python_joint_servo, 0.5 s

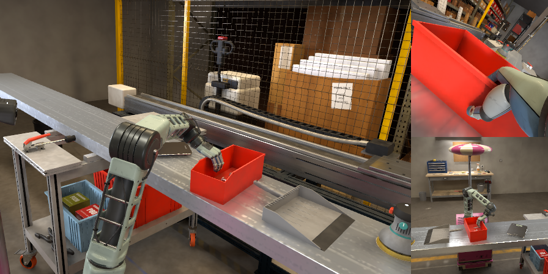R joints 18 12 47 95 -58 83 116, 830 3 1055, 22 -12 -97, 27 -94 18, 19, tips 13 20 105, 18 52 105, 3 52 105, -10 51 102, -24 53 92. Camera -88 -774 1583, 70 64 -32, 69 -72 6
arm.servo_j([0.323, 0.206, 0.825, 1.665, -1.010, 1.456, 2.018])
arm.gripper.move(0.019)
arm.move_thumb(0.013, 0.020, 0.105)
arm.move_index(0.018, 0.052, 0.105)
arm.move_middle(0.003, 0.052, 0.105)
arm.move_ring(-0.010, 0.051, 0.102)
arm.move_little(-0.024, 0.053, 0.092)

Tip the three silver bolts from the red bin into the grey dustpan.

arm.gripper.move(0.007)
arm.move_thumb(0.013, 0.024, 0.104)
arm.move_index(0.018, 0.042, 0.106)
arm.move_middle(0.003, 0.043, 0.105)
arm.move_ring(-0.010, 0.042, 0.103)
arm.move_little(-0.023, 0.045, 0.092)
